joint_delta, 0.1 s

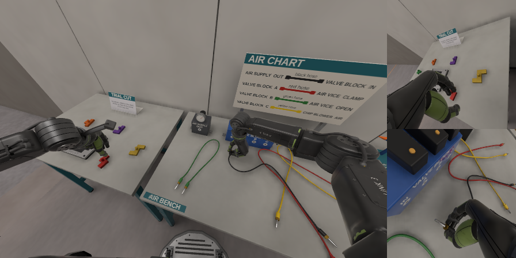R joints 76 32 -94 80 -105 88 -25, 522 -179 57, 11 42 -90, -23 -87 -43, 8, tips 16 34 124, 23 57 125, 6 57 125, -10 43 56, -22 42 51. L joints 92 86 -95 133 52 -80 81, 394 376 206, -1 0 -100, -86 -50 1, 27, tips 15 -26 124, 23 -68 125, 6 -68 125, -10 -40 66, -21 -39 60. Torso joints 457. Base. Camera 103 5 629, 71 4 -70, 5 -100 0

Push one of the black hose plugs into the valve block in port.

R502455506368507481414492t504527488i499487495m499486493r500500500l501499501 L500500500500500500500499t500500500i500500500m500500500r500500500l500500500 B500500500
